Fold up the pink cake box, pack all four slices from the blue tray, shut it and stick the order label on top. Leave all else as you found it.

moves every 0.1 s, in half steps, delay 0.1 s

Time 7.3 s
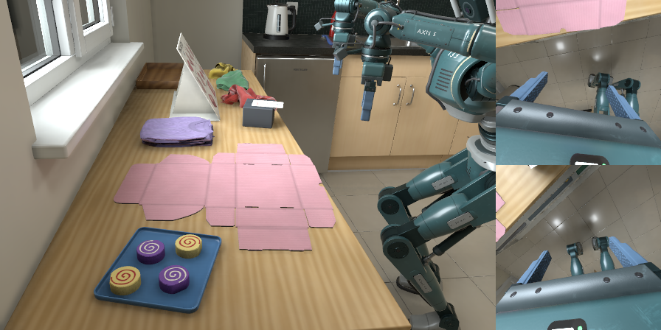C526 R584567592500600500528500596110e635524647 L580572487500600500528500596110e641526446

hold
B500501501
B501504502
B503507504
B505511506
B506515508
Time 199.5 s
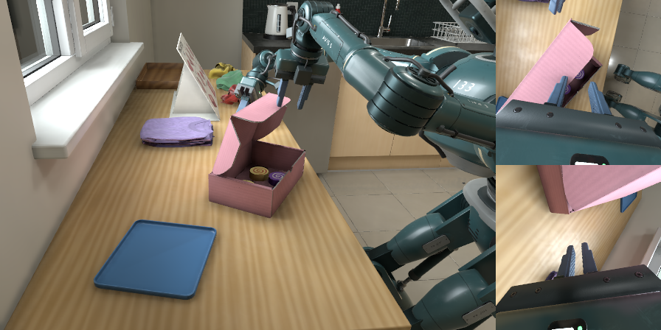C526 R499592518464573442474432431014e586547578 L529566474483594530598514512040e560536390

R556422539502544478500 L481560462499434486500e504510480
R557422527506536479500 L473564464500428480500e501510490
R556432517513526485500 L473566466500428480500
R552450499526500496500 L471570468500428482500
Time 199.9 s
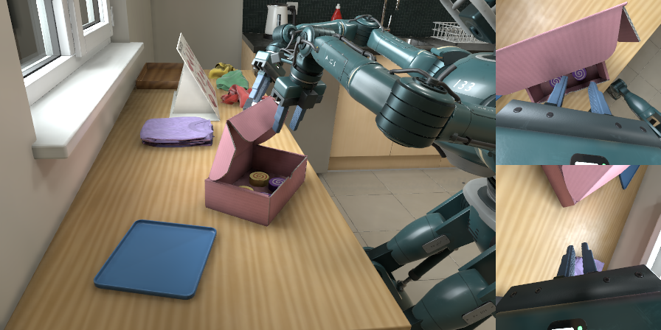C526 R511575527460580456446440441014e599532585 L525579465479595521581505558040e562538384

R547466482537470507500 L472566474499428486500
R540476470543454514500 L474558482497442490500
R535480467548448516500 L479546490497458494500
R533478467548446516500 L489526493500476496500
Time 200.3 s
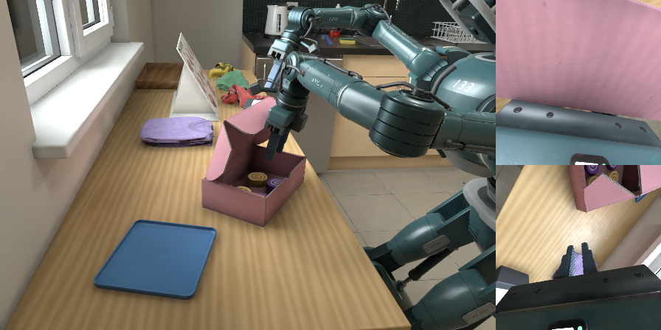C526 R522568522462588473470461413014e603522582 L519593461479597509543501590040e560544386

R531476467548444516500 L496512496
R527478466546446516500
R521480464544450516500
R509486465531464511500
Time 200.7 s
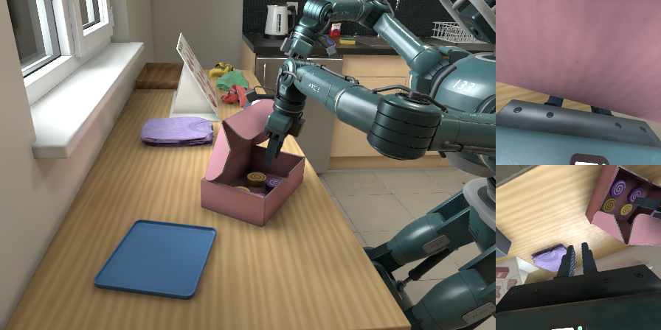C526 R528564515459590487508489401014e602517579 L518594460479597509539500592040e560544386

R497498470519480506500e488480473
R494502482508492503500e492486483
hold
hold
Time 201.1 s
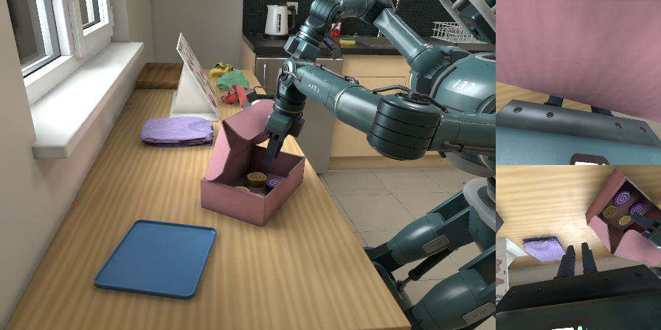C526 R528563510456589493521503402014e600513573 L518594460479597509540500592040e560544386

hold
R503504490500500504516 L527494488500500500490
R508508475505502510500 L554488473e519484460
R517512462507504515500 L563482464
R520516454510506519500 L557482465500502500500
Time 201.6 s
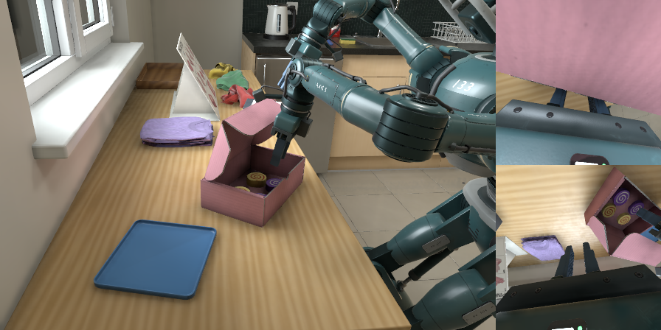C526 R529564507451587495520506402028e599511571 L526593456479597509540500592030e563542379

R522518450510506521500 L527480464502510502500
R522516450510506521500 L496474454505520506500
R516512458508504517500e492470451 L476464434507532509500
R514508471505502514500 L467452417511544513500
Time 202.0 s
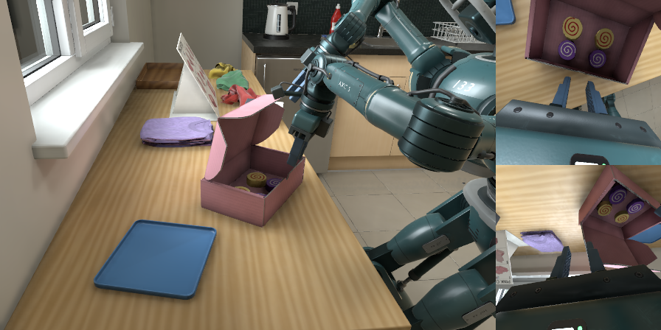C526 R534568496438579503514516402030e597504560 L530588447477596514549499587030e570542366

R507504485503502508500 L462448409514548517500
R502502496 L458448411512546521500
L439446423513542531500e550512452
L418446437516538541500e537510467
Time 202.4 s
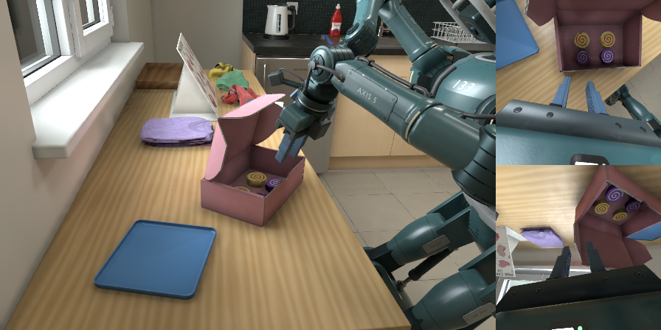C526 R535569494435575506512518402030e596503557 L523578430474592529573499568030e580546354

L409456464516530541500
L411470492513520535500
L431492518508512523500
L457508532
